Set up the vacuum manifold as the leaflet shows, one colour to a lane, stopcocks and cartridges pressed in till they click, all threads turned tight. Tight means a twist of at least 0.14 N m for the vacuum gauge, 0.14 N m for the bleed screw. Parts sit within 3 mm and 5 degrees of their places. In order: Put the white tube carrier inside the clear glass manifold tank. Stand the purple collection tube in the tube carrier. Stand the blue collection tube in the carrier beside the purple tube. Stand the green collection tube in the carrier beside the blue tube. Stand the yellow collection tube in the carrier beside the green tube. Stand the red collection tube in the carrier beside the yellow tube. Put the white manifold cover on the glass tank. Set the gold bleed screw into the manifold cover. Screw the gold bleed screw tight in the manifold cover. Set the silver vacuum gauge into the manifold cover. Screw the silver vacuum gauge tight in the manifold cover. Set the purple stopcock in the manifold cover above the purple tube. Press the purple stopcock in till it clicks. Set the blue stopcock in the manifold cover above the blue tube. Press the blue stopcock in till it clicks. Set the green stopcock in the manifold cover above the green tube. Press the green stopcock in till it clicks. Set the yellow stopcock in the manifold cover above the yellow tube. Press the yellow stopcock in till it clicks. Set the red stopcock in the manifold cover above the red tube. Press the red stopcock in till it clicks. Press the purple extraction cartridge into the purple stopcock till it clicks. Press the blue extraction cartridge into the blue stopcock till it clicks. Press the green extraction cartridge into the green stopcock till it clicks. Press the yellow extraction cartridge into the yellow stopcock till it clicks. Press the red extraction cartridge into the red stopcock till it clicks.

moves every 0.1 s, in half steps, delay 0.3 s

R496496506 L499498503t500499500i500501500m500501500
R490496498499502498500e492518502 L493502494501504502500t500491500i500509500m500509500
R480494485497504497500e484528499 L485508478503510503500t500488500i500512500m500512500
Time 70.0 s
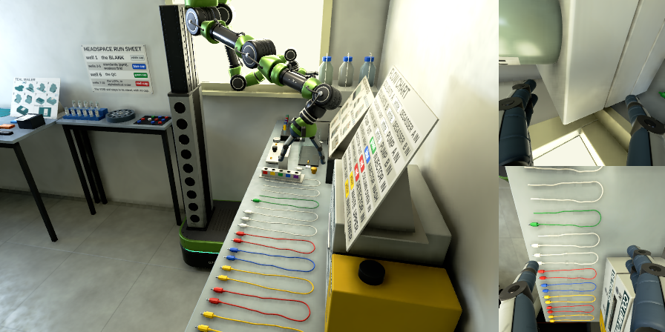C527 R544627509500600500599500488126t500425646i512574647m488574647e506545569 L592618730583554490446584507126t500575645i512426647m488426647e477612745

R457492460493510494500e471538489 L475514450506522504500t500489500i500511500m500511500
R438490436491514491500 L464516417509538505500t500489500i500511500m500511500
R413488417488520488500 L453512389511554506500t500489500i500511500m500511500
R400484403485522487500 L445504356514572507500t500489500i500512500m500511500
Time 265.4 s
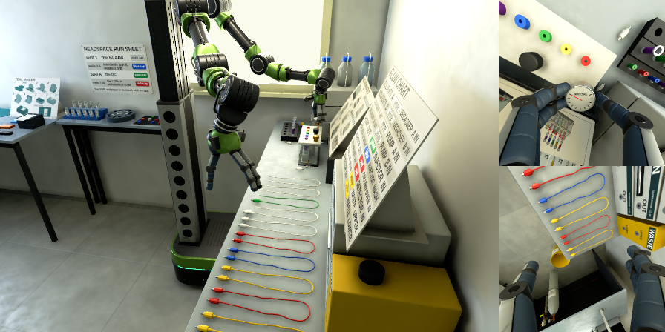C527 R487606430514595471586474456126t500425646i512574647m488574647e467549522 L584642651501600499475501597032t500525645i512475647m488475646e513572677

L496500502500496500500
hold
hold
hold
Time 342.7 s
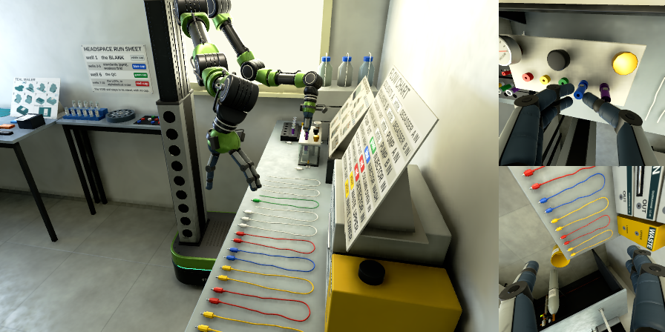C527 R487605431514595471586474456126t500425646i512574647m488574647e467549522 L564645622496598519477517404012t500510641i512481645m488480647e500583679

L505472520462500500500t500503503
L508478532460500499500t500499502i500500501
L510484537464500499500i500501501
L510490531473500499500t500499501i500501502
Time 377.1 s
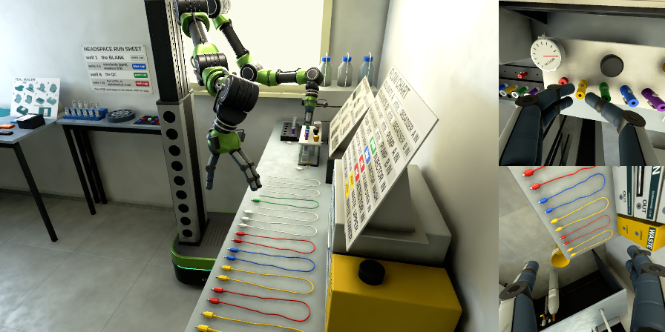C527 R487605431514595471586474456126t500425646i512574647m488574647e467549521 L568644639495599514478512403017t500515643i512481645m488480647e498587688

L510492531472500497500t500495501
L506498522t500497501i500501501
Lt500499501i500501501
L500504504t500500501
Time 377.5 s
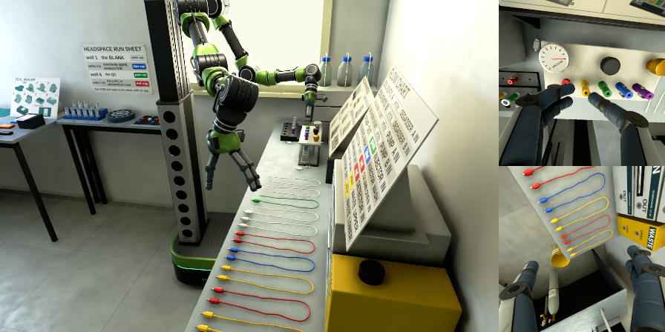C527 R486605430514595471586474456126t500425646i512574647m488574647e467549521 L570640643497600493478493403018t500516644i512481645m488480647e495590696

L498506501
L498508501
L497512503
L497516503t500501501
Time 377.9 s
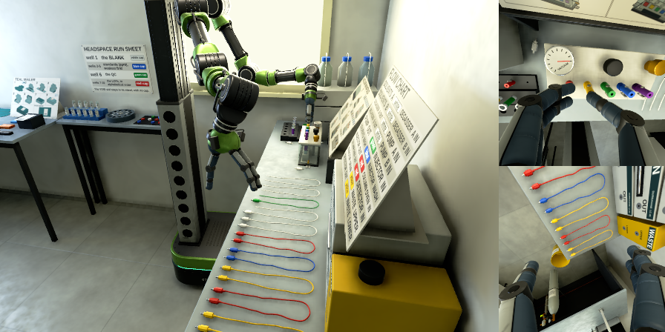C527 R487605430514595471586474456126t500425646i512574647m488574647e467549521 L571641644498599490478489403017t500515645i512482646m488480647e494591697

L498522505t500503502
L498528505t500504503
L498532505t500506504
L498536505t500507505
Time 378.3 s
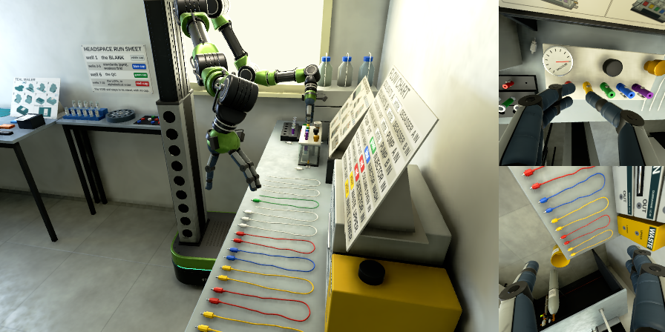C527 R486605431514595471586474456126t500425646i512574647m488574647e467549521 L571641644498599489478489403016t500514644i512482646m488480647e495591697

Lt500509506
L498536505t500511506
Lt500513505
Lt500514504
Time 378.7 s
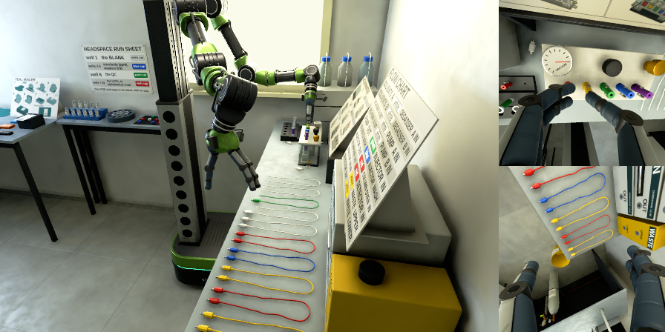C527 R486605431514595471586474456126t500425646i512574647m488574647e467549521 L571641644498599487478487403016t500514645i512482646m488480647e495590697

Lt500515503
Lt500515503
L496534502t500506499i500498500
L496518502t500507500i500497500
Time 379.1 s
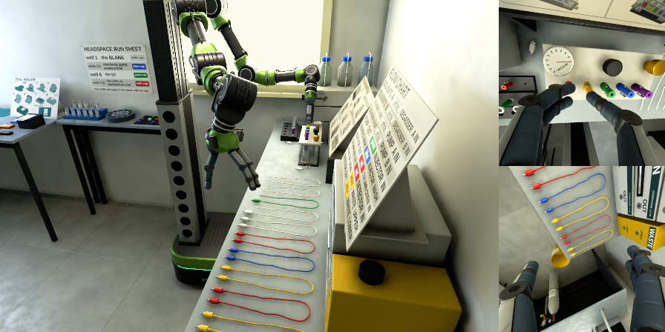C527 R486605431514595471586474456126t500425646i512574647m488574647e467549521 L571641644498599487478487403018t500516646i512482646m488480647e495590697

L496498502506502499500t500508501
L493476510510520498500t500509503
L492456517514542496500t500509503
L491452528515562493500t500504502
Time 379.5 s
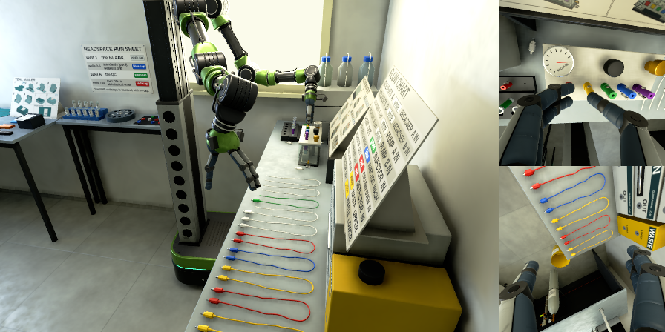C527 R486605431514595471586474456126t500425646i512574647m488574647e467548521 L571642644498599488478487403019t500517643i512480646m488480647e495590697

L491464537513574490500t500499500
L497490537509578476500t500497500
L505512535506576464500
L508524536502572453500
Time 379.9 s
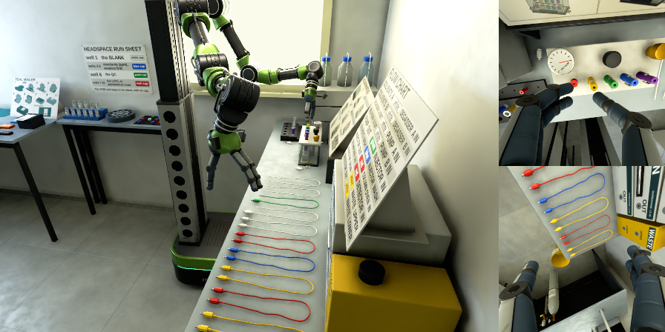C527 R487605430513595471586475456126t500425646i512574647m488574647e467549521 L570636647499600496452495412028t500525646i512479646m488480647e498589695

L506526541500568447500
L505522548502568446500
L503520554506570446500
L503516554512572450500
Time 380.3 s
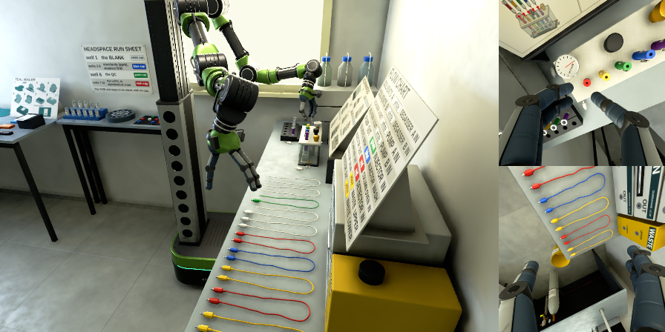C527 R487605430514595471586474456126t500425646i512574647m488574647e467549521 L572638652516599496425509435026t500522646i512479646m488480647e496590696

L503516549518574454500
L504512547524576460500
L503510545531576466500
L501506546534576473500
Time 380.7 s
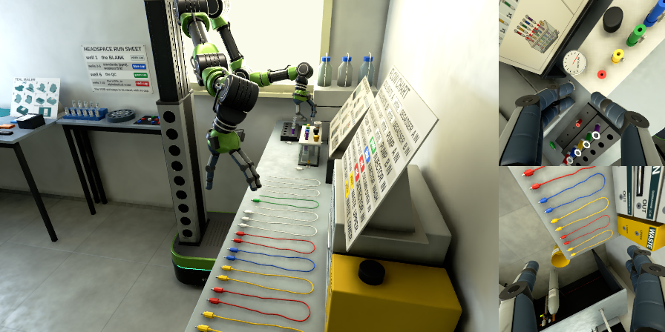C527 R486605431514595471586474456126t500425646i512574647m488574647e467549521 L573641660540591488412535468025t500522646i512479646m488480647e486595700

L500504544537576476500
L500500542540576482500
L501498539542576487500
L499496536546576494500
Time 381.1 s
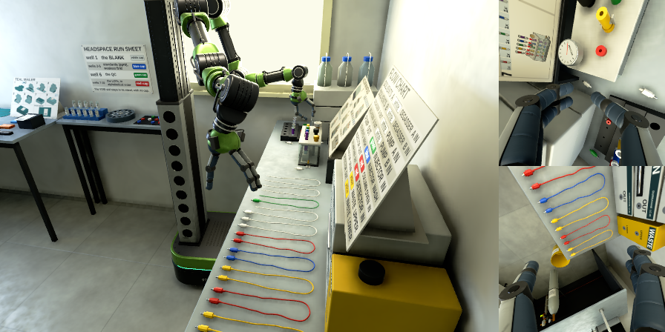C527 R487605430514595471586474456126t500425646i512574647m488574647e467549521 L574643668551584482417553518025t500522646i512479646m488480647e479597703

L497496532547576501500
L495496531547574507500
L493498532547572511500
L490502535547570520500
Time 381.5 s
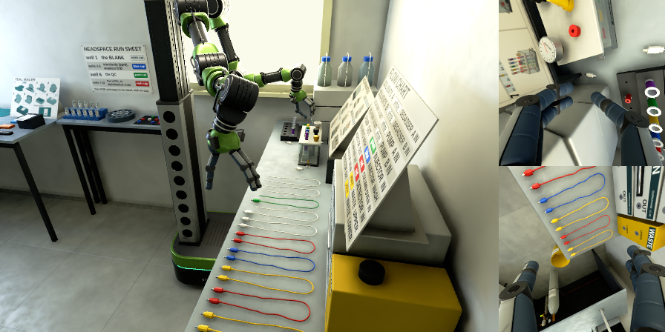C527 R486605431514595471586474456126t500425646i512574647m488574647e467549521 L574642674547586482437548561025t500522646i512479646m488480647e478597703

L486506542546568527500
L484514556541566536500
L485524567533566542500
L490548569520572535500
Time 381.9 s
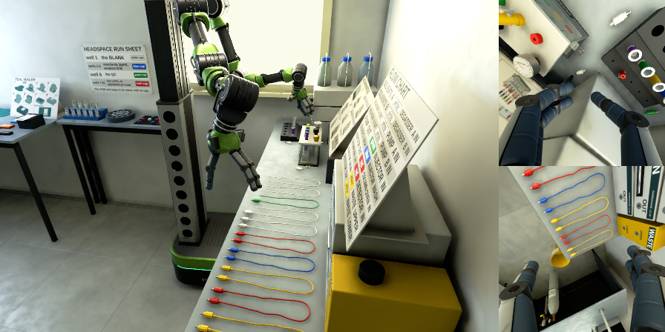C527 R487605430514595471586474456126t500425646i512574647m488574647e467549521 L573643679533594489464523590025t500522646i512479646m488480647e480597701

L496572563506578523500
L499592555496578511500
L502598547490570502500
L502584532490552498500
